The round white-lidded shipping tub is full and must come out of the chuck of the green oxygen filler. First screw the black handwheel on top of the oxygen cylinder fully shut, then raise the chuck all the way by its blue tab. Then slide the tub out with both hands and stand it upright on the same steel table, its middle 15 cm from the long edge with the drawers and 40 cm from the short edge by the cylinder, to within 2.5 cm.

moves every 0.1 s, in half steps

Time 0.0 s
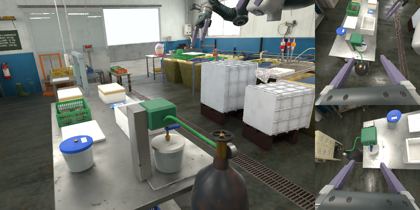C519 R546515528467584457463530588080e615484572 L565484424468576557580489560080e633464380

hold
R498502500 L500502500500498498500
R492504498 L498504500499494494500
R484506496502500502500 L496506501496488489500
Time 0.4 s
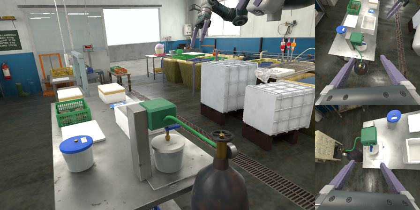C519 R545516528467584457463530588080e614484572 L565485424468577555577487562080e632464380

R477510493503500503495 L495510503496484483500
R471512491503500505500 L496512501497478479500
R469514491503498505500 L494514501495476476500
R470514487505498505500 L494514501493474478500
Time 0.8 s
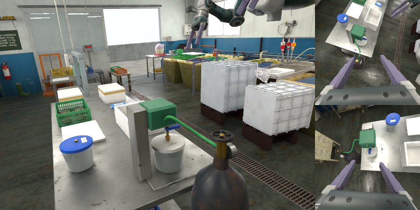C519 R539519526465584459462527588075e609485572 L563487424473583548563478574080e628463381

R471512483505500505495 L493514503493474478500
R476510480505500505500 L493514503493474478500
R479510475505500505497 L494516501493472478500
R480510471505500505500 L494514501492472480500
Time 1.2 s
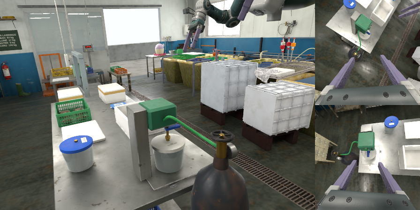C519 R534521521462585463461522589067e603486572 L562491424478590538543474587080e622461383

R482508469505498505497 L494514501492472482500
R484506470505498505500 L494514501492472482500
R484506470505498505496 L494514501492470482500
R485506468505500505500 L493512503491470484500
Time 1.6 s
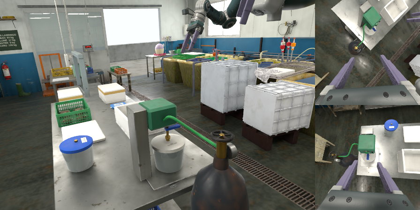C519 R531523514459584466459516590060e597487570 L561494425484594528519475595080e617459386

R485506466507500506497 L493512503489470483500
R487506466506498508500 L494514501489470485500
R487506468505498507496 L494514501489470485500
R487506468505498505500 L494514501489470487500
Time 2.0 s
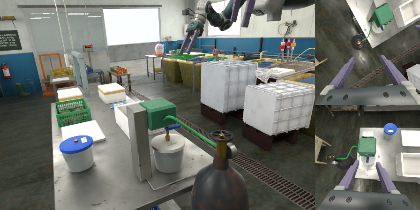C519 R528524507455584469458510590053e591489566 L559496425490598518495482598080e612458390

R482506469507498506497 L494512501489470487500e480482514
R480508471507500506500 L494512501489470487500e480476514
R480510471507500506497 L494512501488468489500e480472514
R482510473505498505500 L496512501488470491500e482480514
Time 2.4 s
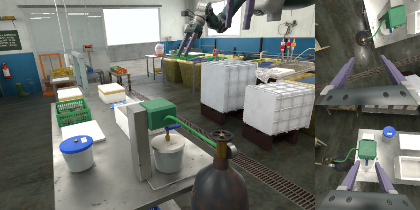C519 R523526501452583473457504590047e585492560 L558499425496600507471492595080e607453393

R481508475505498505500 L496510501488472491500
R484506480 L496508501490476491500
R489504485503500503500 L496506501493484494500
R494504492 L498504502496492499500
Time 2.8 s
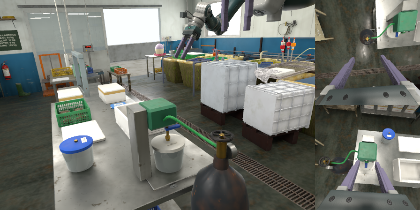C519 R520527497450583476456500590047e581494555 L557501425500600500456500590080e604452397

Le500494500
L500500500500500500500
R500500500
hold
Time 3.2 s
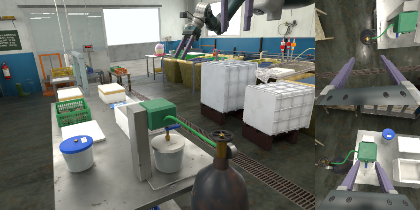C519 R520527497450583476456500590047e582494554 L557501425500600500456500590080e604451397

R500500500e498504502 L500502500e500502498
R500506500e498510502 L500508500e500508498
R500516500e500518502 L500516500e500516500
R500524500e500524502 L500524500e500524500
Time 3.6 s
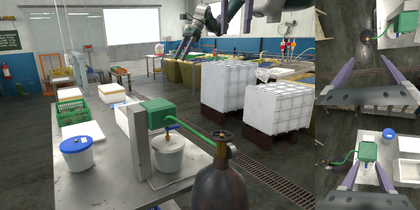C519 R520530497450583476456500590047e581496554 L557503425500600500456500590080e604453397

R500532500e500532502 L500532500e500532500
R500540500e500540500 L500540500e500538500
R500546500e502544500 L500546500e500544500
R500552500e504544501 L500550500e500546498
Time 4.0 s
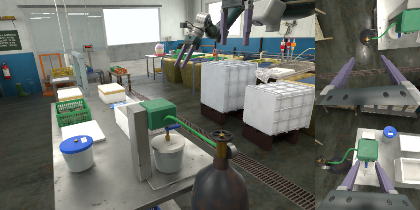C519 R520539497450583476456500590047e581504555 L557513425500600500456500590080e604461397

R500550500e504544501 L500548500e500546498
R500546500e502544500 L502546500e500546500
R500542500e502542500 L500542500e500544500
R500538500e500540500 L500540500e500540500
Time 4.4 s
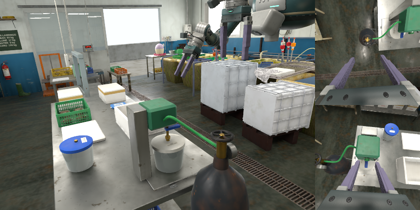C519 R520549497450583476456500590047e582513555 L557522425500600500456500590080e604471397

R500538500e500540500 L500540500e500538500
R500542500e500542500 L500542500e500540500
R500542500e500542500 L500540500e500542500
R500538500e500540500 L500536500e500540500
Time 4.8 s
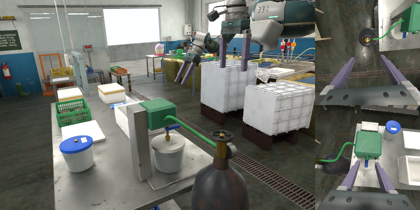C519 R520558497450583476456500590047e582522555 L557531425500600500456500590080e604479397

R500540500e500540500 L500542500e500540500
R500540500e500540500 L500542500e500540500
R500540500e500540500 L500540500e500540500
R500538500e500540502 L500538500e500540500
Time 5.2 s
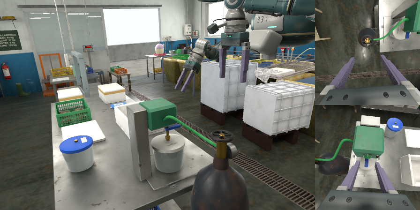C519 R520566497450583476456500590047e582531555 L557540425500600500456500590080e604488397

R500542500e500542500 L500542500e500542500
R500540500e500542500 L500540500e500540500
R500540500e500542500 L500540500e500540500
R500542500e500542500 L500542500e500542500
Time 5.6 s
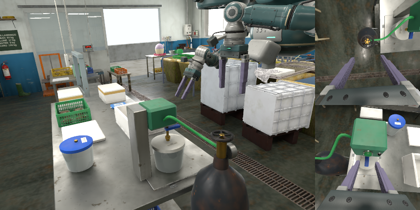C519 R520575497450583476456500590047e582540555 L557549425500600500456500590080e604497397

R500542500e500542500 L500544500e500542500
R500540500e500542502 L500540500e500542500
R500544500e500542500 L500542500e500544500
R500540500e500540500 L500540500e500540500
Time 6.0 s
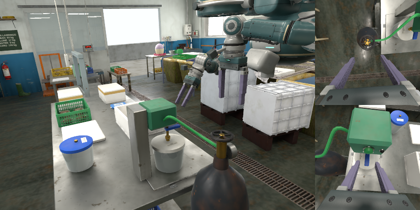C519 R520585497450583476456500590047e582549555 L557558425500600500456500590080e604506397

R500538500e500540500 L500538500e500538500
R500540500e500540500 L500540500e500540500
R500542500e502542500 L500542500e500542500
R500540500e500540500 L500540500e500540500
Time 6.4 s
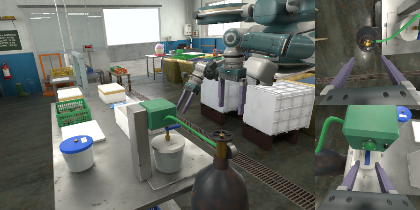C519 R520593497450583476456500590047e582557555 L557567425500600500456500590080e604515397

R500540500e500540502 L500540500e500540500
R500540500e500540502 L500540500e500540500
R500538500e500540500 L500538500e500540500
R500534500e498538500 L500534500e500536500
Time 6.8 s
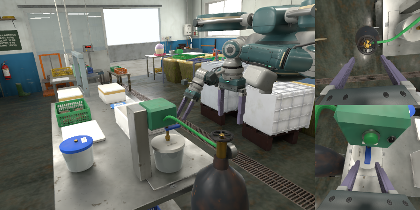C519 R520601497450583476456500590047e582566555 L557575425500600500456500590080e604523397

R500528500e496538501 L500528500e500534502
R500518500e496526501 L500518500e500522500
R500510500e498512500 L500510500e500510500
Re502502500
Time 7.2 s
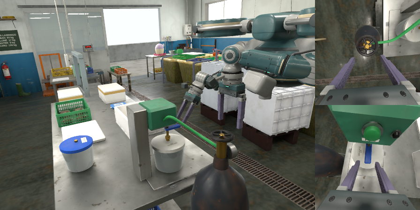C519 R520605497450583476456500590047e581572555 L557578425500600500456500590080e604528397

R500502500
hold
hold
L500518500
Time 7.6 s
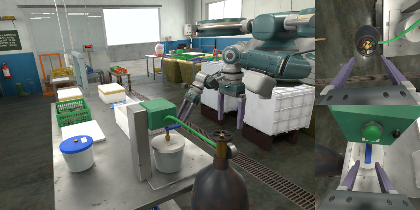C519 R520605497450583476456500590047e581572555 L557579425500600500456500590080e604528397

L498538502
L498546502
L498546500
L498540500
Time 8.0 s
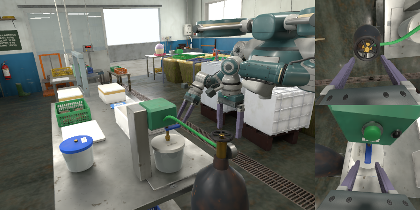C519 R520605497450583476456500590047e581572555 L557588425500600500456500590080e604533397

L496532499
L492520498
L491510496
hold
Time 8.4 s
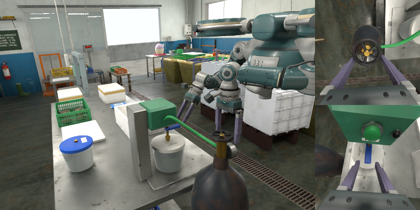C519 R520605497450583476456500590047e581572555 L555592425500600500456500590080e604535398

hold
hold
L500500498500500500460
L500500498500500500460
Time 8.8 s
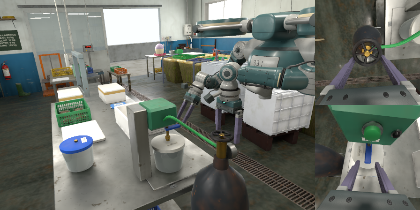C519 R520605497450583476456500590047e581572555 L555592425500600500456500590080e604535398

L500500500500500500460
hold
hold
L500500498500500500490
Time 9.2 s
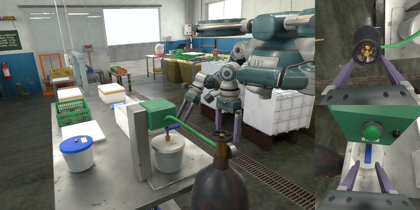C519 R520605497450583476456500590047e581572555 L555592425500600500456500590076e604535398

L501500496500504500490
L501500494500514500490
L500500492500526500500
L500500490500536500500
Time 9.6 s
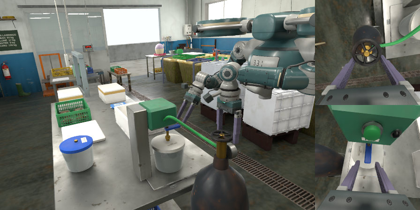C519 R520605497450583476456500590047e581572555 L555592424500600500466500594076e604535398

L500500490500542500500
L500500490500544502500
L498500489500544502500
L498500489500544500500
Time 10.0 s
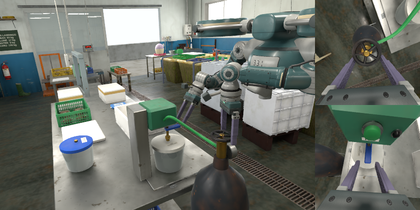C519 R520605497450583476456500590047e581572555 L556592423500600500494500600076e604534397

L496500489500544500500
L496500491500544502500
L496500491500544502500
L496500491500542502500
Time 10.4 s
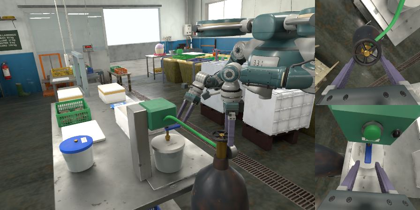C519 R520605497450583476456500590047e581572555 L556592421500600500522500598076e605534396

L494500490500544500500
L494500492502544500500
L494500492502544502500
L494500492502544502500
